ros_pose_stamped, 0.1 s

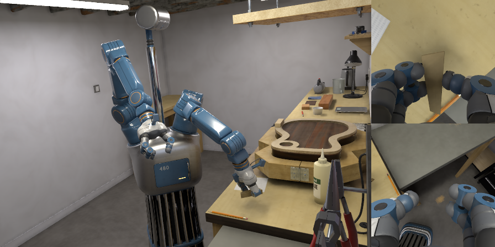R 567 -111 285, 66 12 -74, 18 -98 0, 39, tips 0 -32 116, 15 30 117, -15 30 117. L 618 213 73, -4 30 -95, 100 2 -4, 18, tips 0 22 107, 16 -20 109, -15 -17 109. Camera 1591 -262 634, -94 24 -25, 27 96 -10
right_pose: {position: {x: 0.5673, y: -0.1106, z: 0.2853}, orientation: {x: -0.930, y: -0.083, z: -0.358, w: 0.033}}
right_gripper: {position: 0.0392}
right_thumb: {thumb_x: 0.0000, thumb_y: -0.0317, thumb_z: 0.1160}
right_index: {index_x: 0.0153, index_y: 0.0303, index_z: 0.1174}
right_middle: {middle_x: -0.0150, middle_y: 0.0299, middle_z: 0.1171}
left_pose: {position: {x: 0.6176, y: 0.2129, z: 0.0726}, orientation: {x: -0.692, y: -0.705, z: -0.094, w: 0.122}}
left_gripper: {position: 0.0182}
left_thumb: {thumb_x: 0.0000, thumb_y: 0.0221, thumb_z: 0.1071}
left_index: {index_x: 0.0155, index_y: -0.0201, index_z: 0.1092}
left_middle: {middle_x: -0.0148, middle_y: -0.0174, middle_z: 0.1091}

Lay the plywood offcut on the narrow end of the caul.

right_pose: {position: {x: 0.5669, y: -0.1104, z: 0.2855}, orientation: {x: -0.929, y: -0.083, z: -0.358, w: 0.033}}
right_gripper: {position: 0.0393}
right_thumb: {thumb_x: 0.0000, thumb_y: -0.0319, thumb_z: 0.1158}
right_index: {index_x: 0.0153, index_y: 0.0300, index_z: 0.1176}
right_middle: {middle_x: -0.0152, middle_y: 0.0301, middle_z: 0.1175}
left_pose: {position: {x: 0.6080, y: 0.2435, z: 0.0921}, orientation: {x: -0.717, y: -0.681, z: -0.096, w: 0.115}}
left_gripper: {position: 0.0034}
left_thumb: {thumb_x: 0.0000, thumb_y: 0.0182, thumb_z: 0.1048}
left_index: {index_x: 0.0153, index_y: -0.0165, index_z: 0.1073}
left_middle: {middle_x: -0.0149, middle_y: -0.0150, middle_z: 0.1079}
